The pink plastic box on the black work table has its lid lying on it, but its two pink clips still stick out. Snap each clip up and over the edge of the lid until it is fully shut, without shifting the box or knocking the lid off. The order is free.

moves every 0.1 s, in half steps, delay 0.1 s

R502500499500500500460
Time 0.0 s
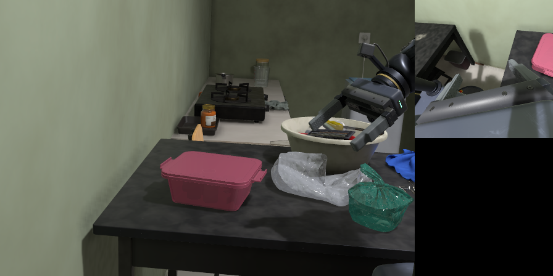C515 R556557477425559470459493591110e614473427

R498502507504498499460
R496506520510496497460
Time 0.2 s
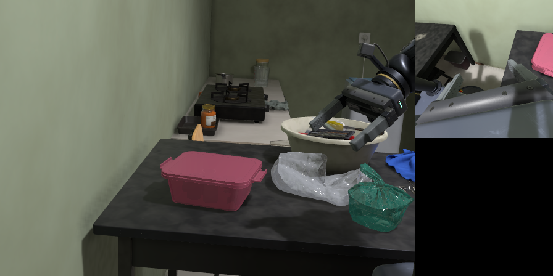C515 R556557477425559470459493591103e614473427

R490512535518494496460
R488518546523490494460
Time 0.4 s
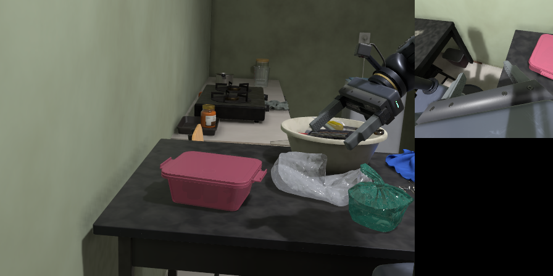C515 R555558481427562473456488589081e613473430

R485520556527488491460
R485522562529488491460
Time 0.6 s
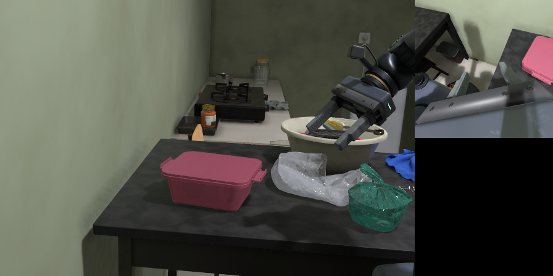C515 R554560485429566475453483586067e613473432

R485524564531488492460
R483526564533488491460
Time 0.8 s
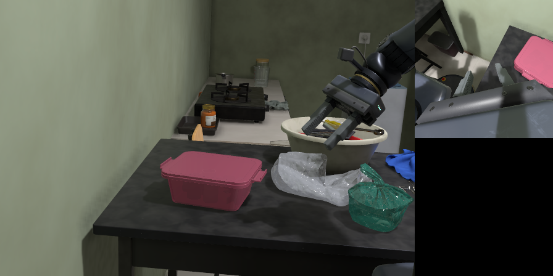C515 R551563494434572480447473580045e610474439

R483526563533488491460
R483526564533488491465
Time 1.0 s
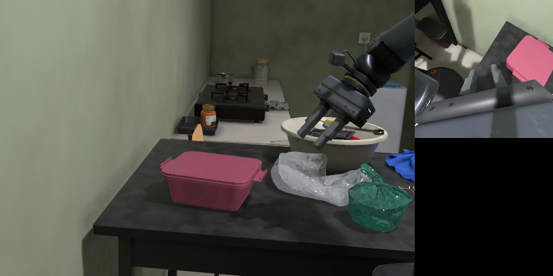C515 R550566500436576485443467575031e609474441

R485526562531488492500
R485528562533488491500
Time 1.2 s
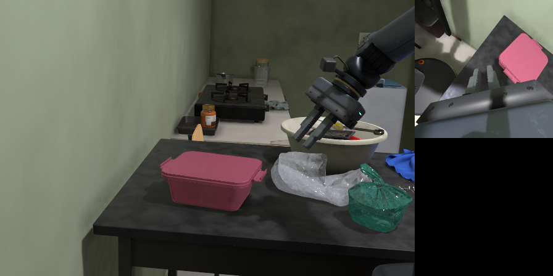C515 R548569508440580492437459566009e607476447

R485530562533488491500
R484532560533488491500
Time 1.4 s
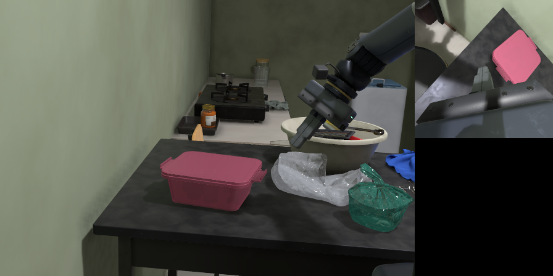C515 R546573515443582500433454558000e604477451

R484534560533488491500
R484536560533488491500
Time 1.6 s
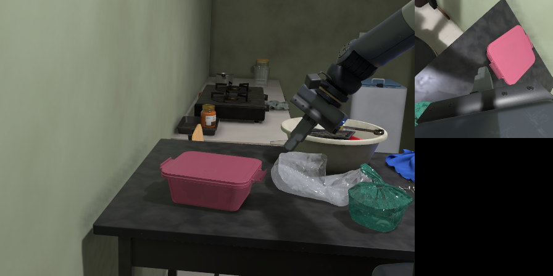C515 R544576520445584505430451551000e603478453

R486534555531490492500
R490532547527490493500
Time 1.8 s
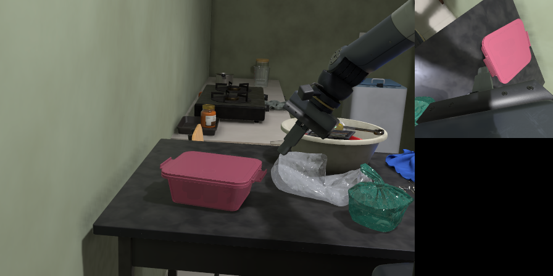C515 R542580527448584513426448541000e601479457

R491528537523492494500
R494524527517494494500
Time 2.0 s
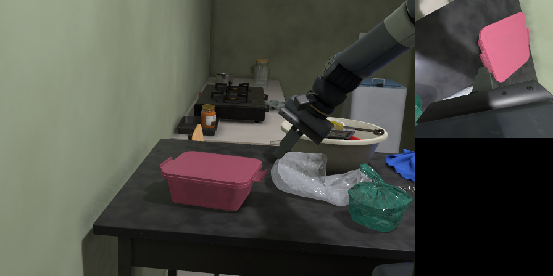C515 R541584532449584519423446533000e599481460

R498514513510496497500
hold
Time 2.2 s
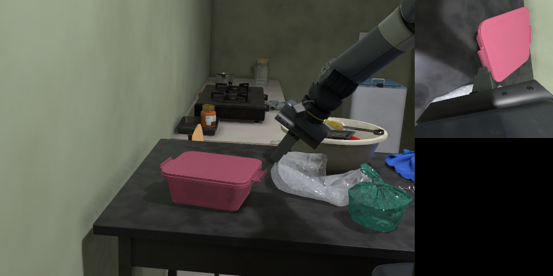C515 R541586535451584522421446529000e597482462

hold
hold
hold
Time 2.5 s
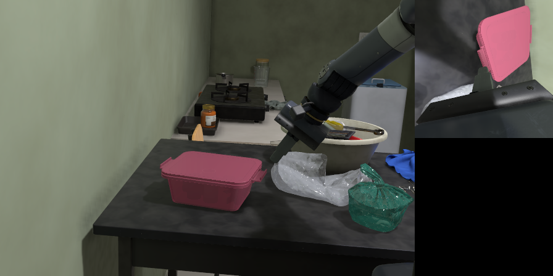C515 R540586535451584523421446528000e597483463

hold
R504498499
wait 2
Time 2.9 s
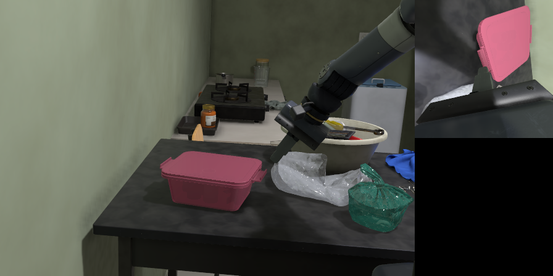C515 R541586535451584523421446528000e597483463

R499500498
R498514501
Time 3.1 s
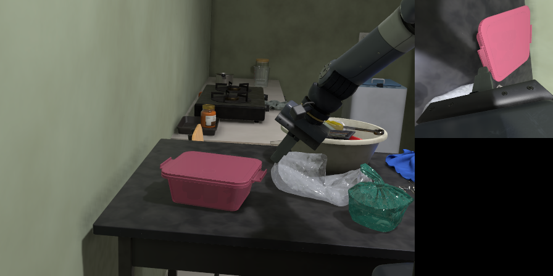C515 R541586535451584523421446528000e597483463

R497532503502498499500
R497540503
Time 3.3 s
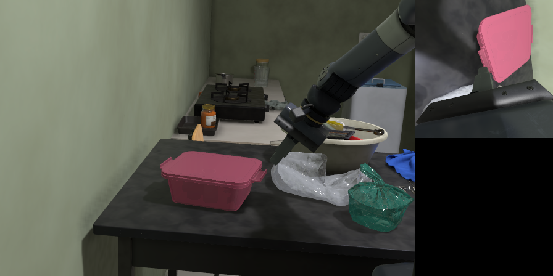C515 R540590535451584523421446528000e596484465

R496538501
R496534501
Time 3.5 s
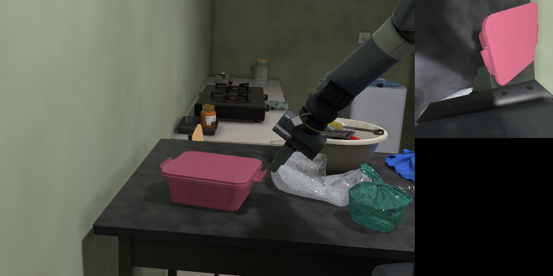C515 R540593535451584523421446527000e595485466

R494530502
R490526503
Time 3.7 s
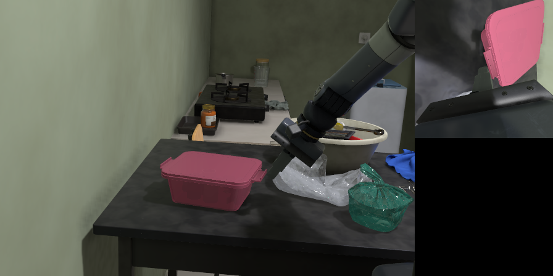C515 R539597536451584523421446527000e593487469

R490522503
R492512501
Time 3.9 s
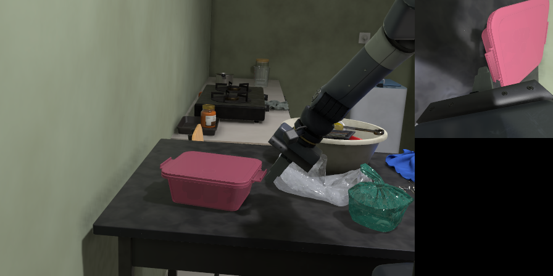C515 R538600536451584523421446527000e592488471

R497500499
R500492500
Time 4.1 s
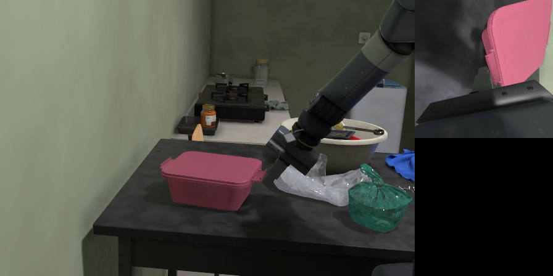C515 R537601536451584523421446527000e591489472

R502488499
R502486499
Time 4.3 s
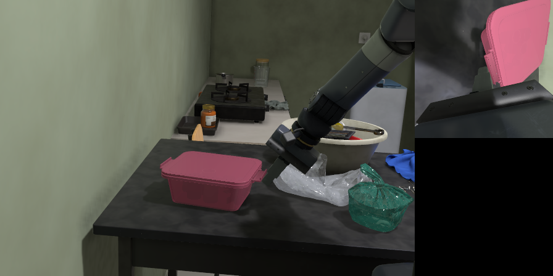C515 R537600537451584523421446527000e591489472

R500484500
R500482500
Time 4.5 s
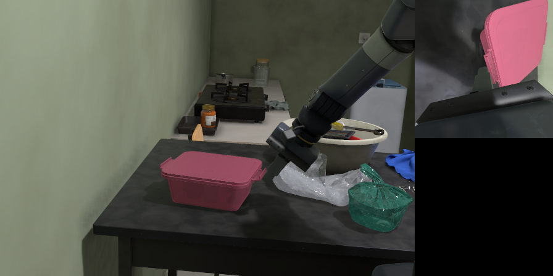C515 R537598537451584523421446527000e592488471

R498482501
R496484501
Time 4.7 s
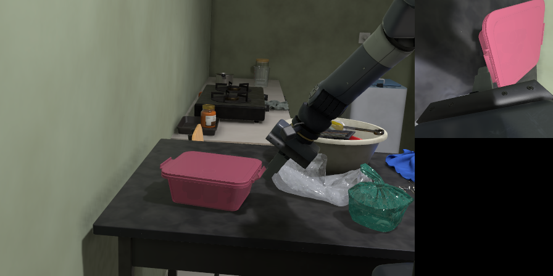C515 R537597537451584523420446527000e592488470

R494488502
R494492500
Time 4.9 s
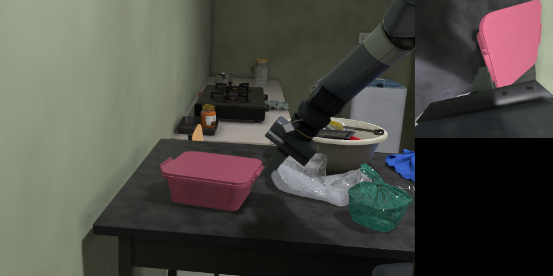C515 R536595537451584523420446527000e592487469

R494494500
hold
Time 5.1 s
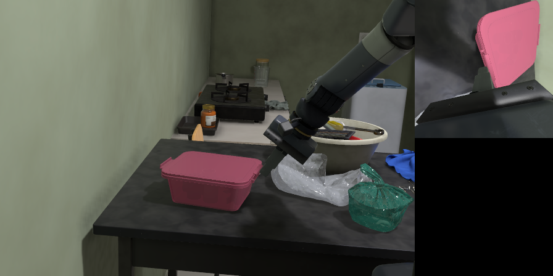C515 R535595537451584523421446527000e592487469

hold
hold
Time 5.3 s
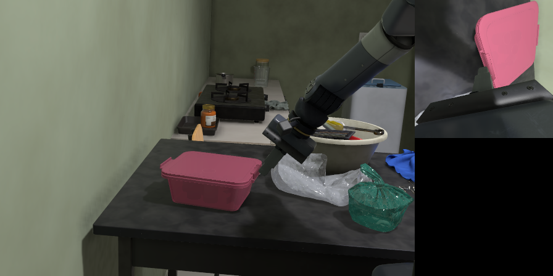C515 R535595537451584523421446527000e592487469

R502492499502496499500
R501484497506492498500
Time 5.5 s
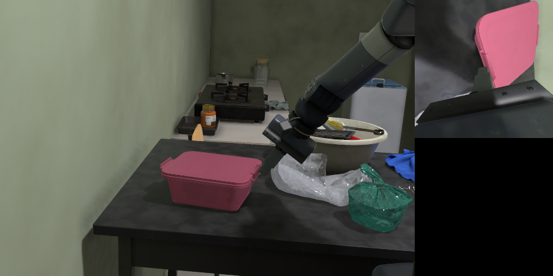C515 R535594537451584523420446526000e592487469

R495476497511486494500
R487472498512480492500
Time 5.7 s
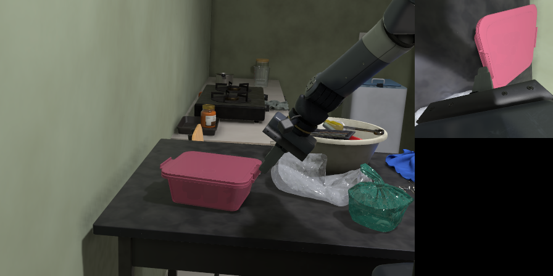C515 R535593537451584523419446522000e592487469

R475470500514476491500
R466472499517472488500
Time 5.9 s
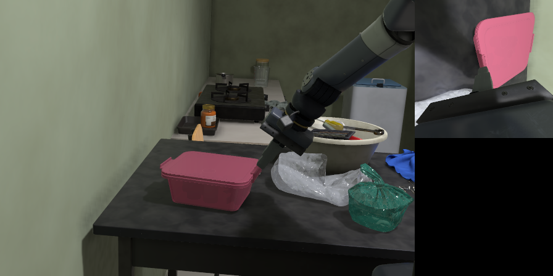C515 R532590537452584524415448513000e592486467

R460478499517472486500
R458482501517472486500
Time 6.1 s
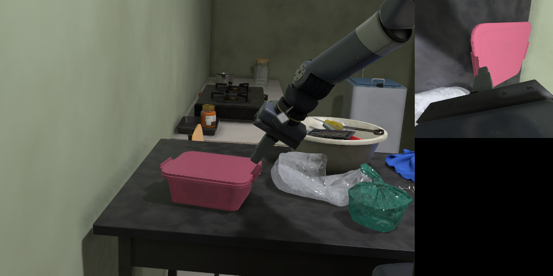C515 R527587537454586524412453497000e589486465

R456486502517472486500
R456486500518470486500
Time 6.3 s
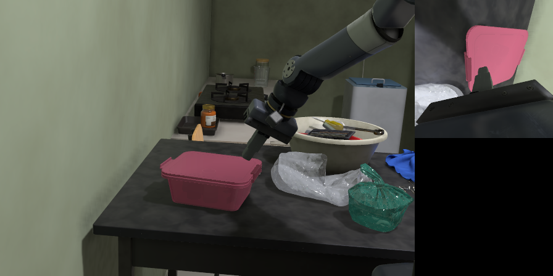C515 R524585538456586524410457488000e588486465

R454488500518472486500
R454490500518472484500
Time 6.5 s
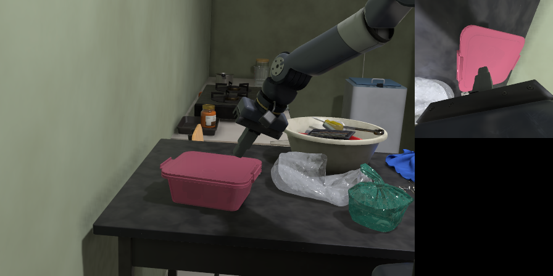C515 R517584538459587526410466472000e584488465

R454492502518474484500
R453492503518474484500
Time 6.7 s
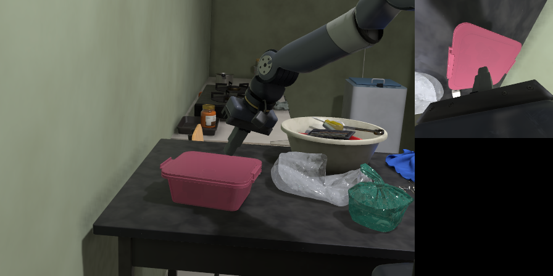C515 R513583538461588527411472464000e583488466

R452492501518474484500
R450494502520474483500
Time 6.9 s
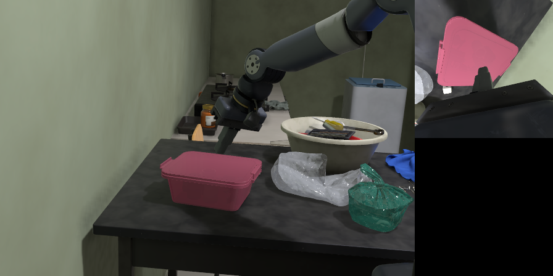C515 R508583539464589529414480453000e579490466

R452496501520474483500
R451496504522476482500
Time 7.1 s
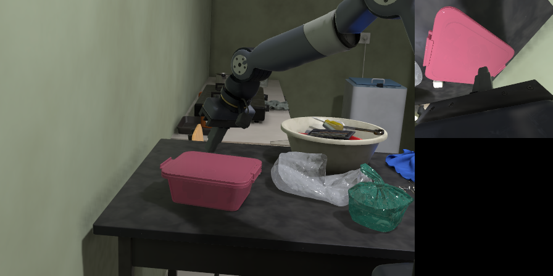C515 R502582539467589532418490444000e575492466

R451496504522478484500
R448498502522476482500
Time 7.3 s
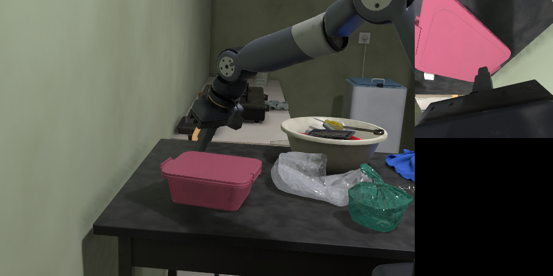C515 R495582540471588538424503435000e569495466

R449498504522478482500
R447500505523478482500
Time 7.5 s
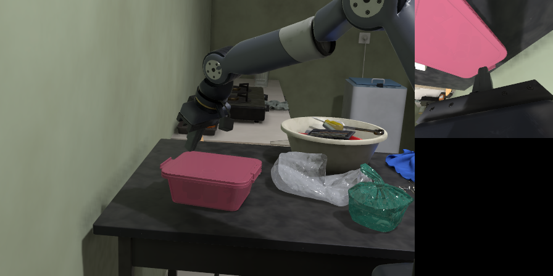C515 R491582540473587541429511430000e567497466

R449504504523480482500
R449508504523480482500
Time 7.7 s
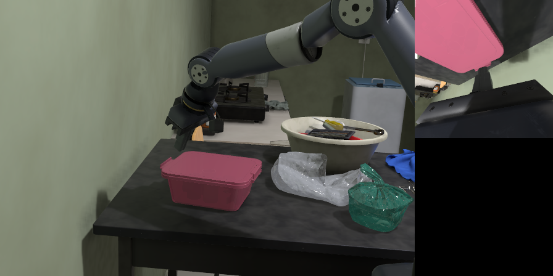C515 R485582541475585546436522426000e563500466

R451510505523482482500
R461514504520486483500
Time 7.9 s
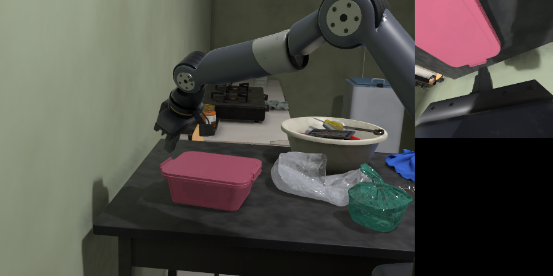C515 R479584542478583552444533424000e558504466

R473516502515490487500
R486514502511494490500
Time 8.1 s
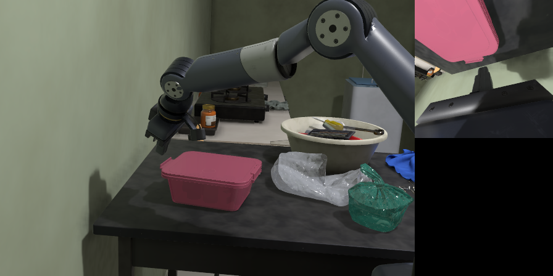C515 R475586542481581556450541424000e554508465

R494508500507496496500
hold
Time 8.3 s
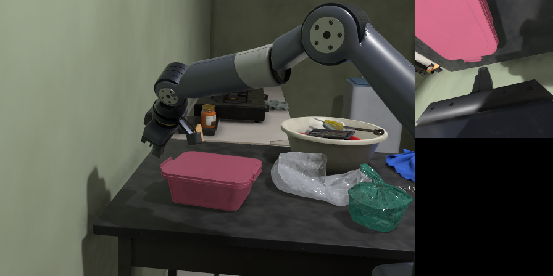C515 R474587542482579559453545425000e552511465

hold
hold
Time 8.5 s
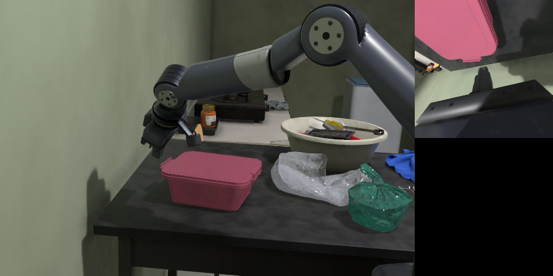C515 R474587542482579559453546424000e551511465

hold
R499514503
R498530507499500498500
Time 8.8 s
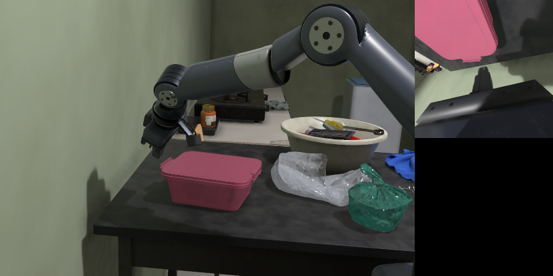C515 R474587542482579559453546424000e551512466

R498538507
R497536505
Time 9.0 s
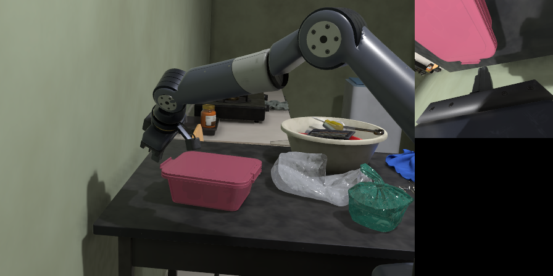C515 R473592544483579559453546424000e549515467

R496538514500502500500
R495538525
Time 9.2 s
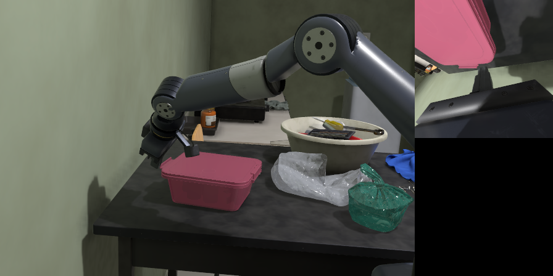C515 R473595544483579559453546424000e549516467

R497530524
R499518515
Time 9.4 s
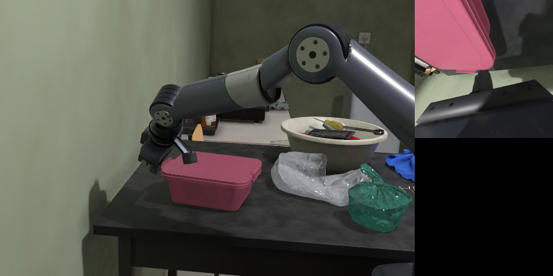C515 R472600547483579559453546425000e547522470

R501506508
R501496504
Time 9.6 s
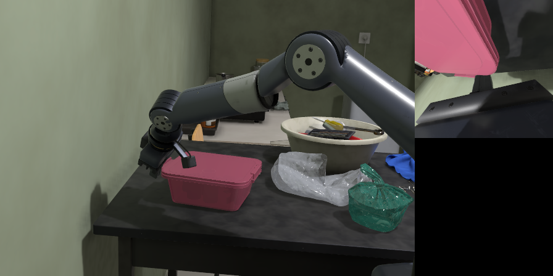C515 R472602549483579559453546425000e547522471

R502486499
R504482499
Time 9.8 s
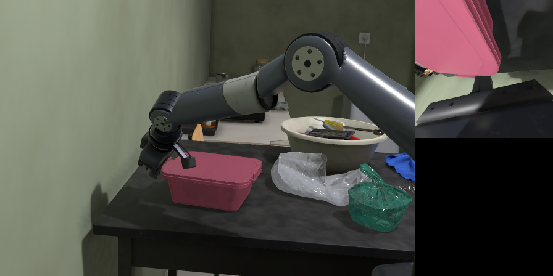C515 R472602549483579559453546425000e547523471

R506482498
R506486498
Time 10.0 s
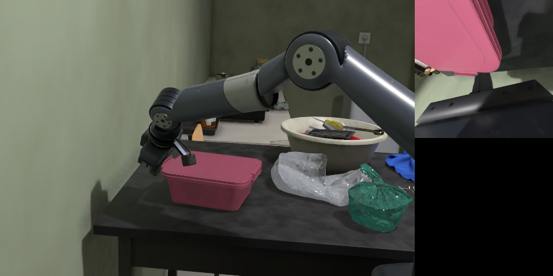C515 R472599549483579559453546425000e547521471

R508488498
R508490498
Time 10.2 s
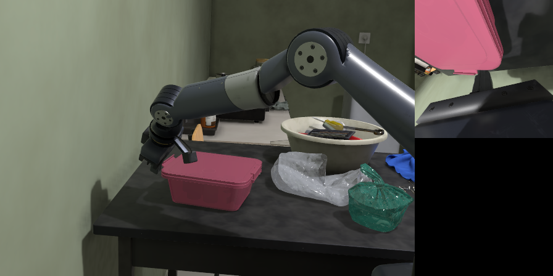C515 R472599549483579559453546425000e547521470

R502492499
R495496504
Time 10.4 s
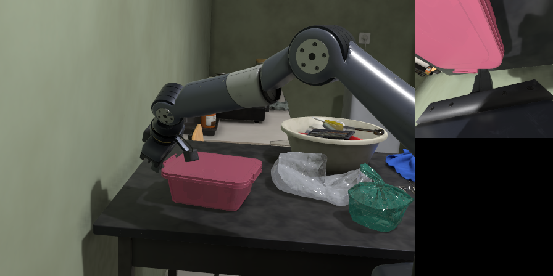C515 R473597549483579559453546425000e548520470

R497498509
R504498511
